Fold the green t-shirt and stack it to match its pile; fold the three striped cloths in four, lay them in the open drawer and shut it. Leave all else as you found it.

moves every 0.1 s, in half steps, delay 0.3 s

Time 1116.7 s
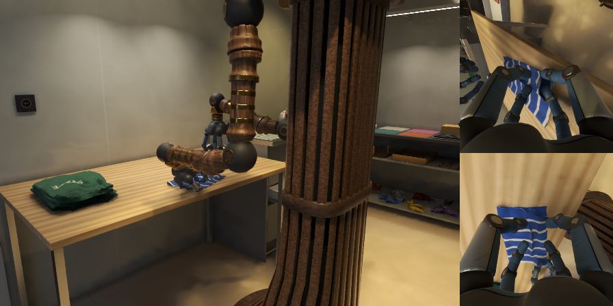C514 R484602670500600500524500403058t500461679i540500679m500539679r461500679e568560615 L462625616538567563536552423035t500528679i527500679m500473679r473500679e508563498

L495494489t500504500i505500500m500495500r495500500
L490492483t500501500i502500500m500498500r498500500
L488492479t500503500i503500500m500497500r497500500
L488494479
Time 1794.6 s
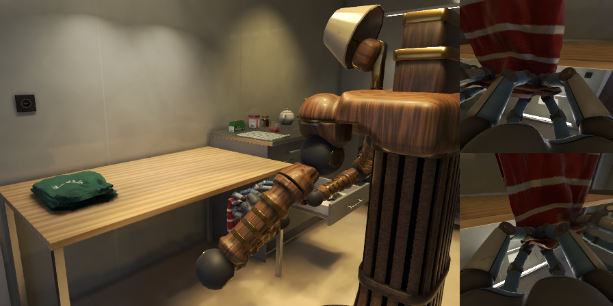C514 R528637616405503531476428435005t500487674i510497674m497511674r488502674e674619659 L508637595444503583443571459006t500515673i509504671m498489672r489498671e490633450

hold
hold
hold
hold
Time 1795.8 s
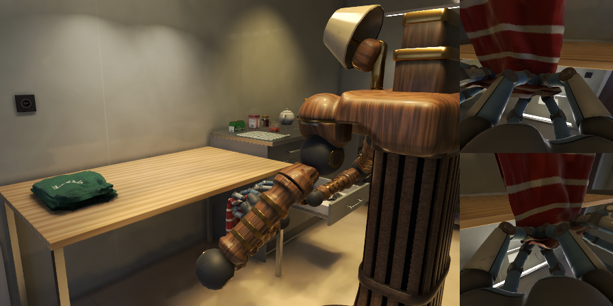C514 R528637616405503531476428435005t500487674i510497674m497511674r488502674e674619659 L508637595444503583443571459006t500515673i509504671m498489672r489498671e490633450

R503480500e504480498 L501480498e500478500
R501474498e501472498 L501474498e500470500
R501468498e500468500 L501468498e500466500
R501462498e500462500 L501460498e500462500
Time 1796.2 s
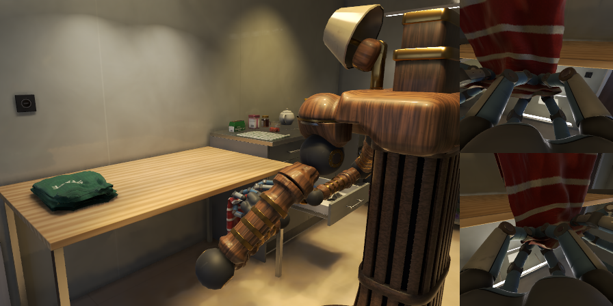C514 R528635616405503531476428435005t500487674i510497674m497511674r488502674e675618659 L508635595444503583443571459006t500515673i509504671m498489672r489498671e490632450

R503456500e499458502 L501456498e499460502
R503450500e499456504 L501450498e497458500
R501450498e498456503 L501450498e497458500
R500454500e499458502 L501454498e499458502
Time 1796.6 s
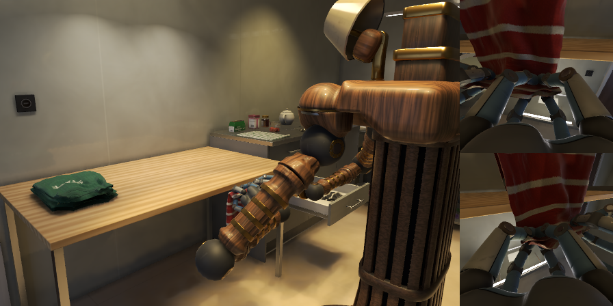C514 R528628615405503531476428435005t500487674i510497674m497511674r488502674e675611658 L508628595444503583443571459006t500515673i509504671m498489672r489498671e490625450

R500458500e500460500 L501458498e500460500
R501460498e500460500 L501460498e500460500
R501458498e500460500 L501460498e500460500
R503458500e500460500 L501458498e500460500
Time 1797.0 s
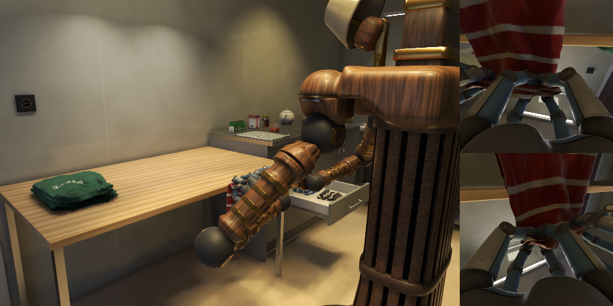C514 R528618615405503531476428435005t500487674i510497674m497511674r488502674e675601659 L508618595444503583443571459006t500515673i509504671m498489672r489498671e490615450

R503460500e500460500 L501460498e500460500
R501460498e500460500 L501460498e500458500
R501456498e499458502 L501456498e499458502
R501458498e499458502 L501458498e499458502
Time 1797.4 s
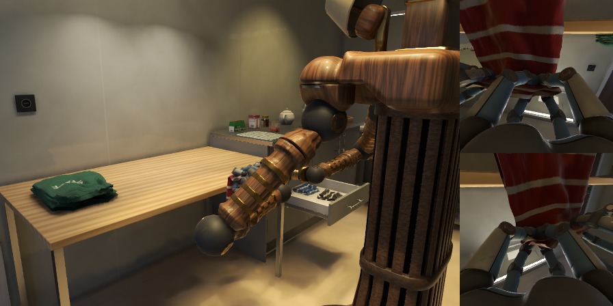C514 R528608616405503531476428435005t500487674i510497674m497511674r488502674e675592659 L508609595444503583443571459006t500515673i509504671m498489672r489498671e490606450

R501458498e500458500 L501458498e500458500
R501458498e500458500 L501458498e500458500
R503456500e500458500 L501456498e500458500
R503458500e500458500 L501458498e500458500
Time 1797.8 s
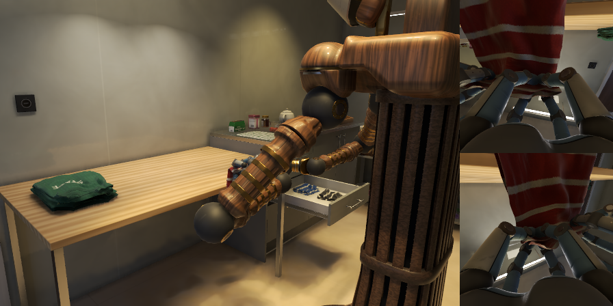C514 R528599616405503531476428435005t500487674i510497674m497511674r488502674e674583659 L508599595444503583443571459006t500515673i509504671m498489672r489498671e490597450

R501456498e499458502 L501456498e497458500
R501458498e499460502 L501458498e497458500
R501460498e500460500 L501460498e500460500
R503462500e500460500 L501462498e500460500
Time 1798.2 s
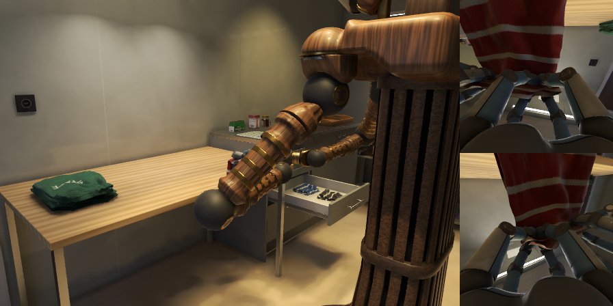C514 R528590616405503531476428435005t500487674i510497674m497511674r488502674e675574659 L508590595444503583443571459006t500515673i509504671m498489672r489498671e490588450

R503458500e499458502 L502458497e500460500
R501458498e499460502 L502458497e500460500
R501458498e500460500 L500458497e500460500
R501460498e500460500 L501460498e499460502
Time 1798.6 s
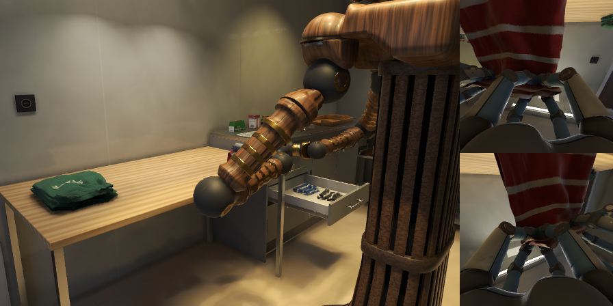C514 R528581616405503531476428435005t500487674i510497674m497511674r488502674e675565659 L508581595444503583443571459006t500515673i509504671m498489672r489498671e490579450

R501460498e500460500 L501460498e499458502
R501460498e500458500 L501460498e500458500
R503456500e499456502 L501456498e500458500
R503458500e499458502 L501458498e499458502
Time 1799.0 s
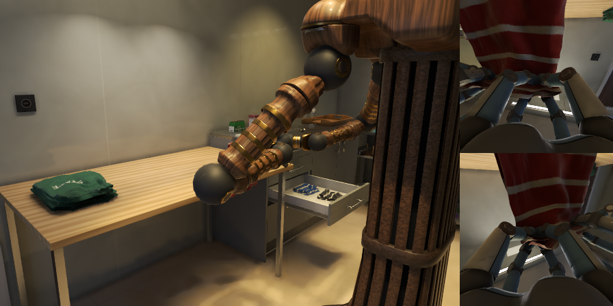C514 R528573616405503531476428435005t500487674i510497674m497511674r488502674e675556659 L508573595444503583443571459006t500515673i509504671m498489672r489498671e490570450

R501458498e500460500 L501458498e499458502
R501456498e500458500 L502456497e500458500
R504456498e499456502 L502456497e500458500
R504458498e499458502 L501460498e499458502
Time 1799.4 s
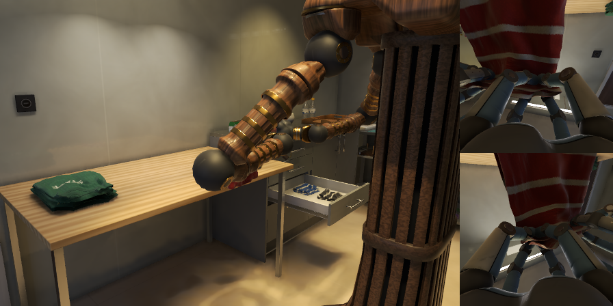C514 R528563616405503531476428435005t500487674i510497674m497511674r488502674e675546659 L508563595444503583443571459006t500515673i509504671m498489672r489498671e490560450

R501458498e500460500 L501458498e499458502
R501460498e500460500 L501460498e500458500
R501466498e500460500 L501466498e501460498
R501472498e500464497 L502472497e501462498
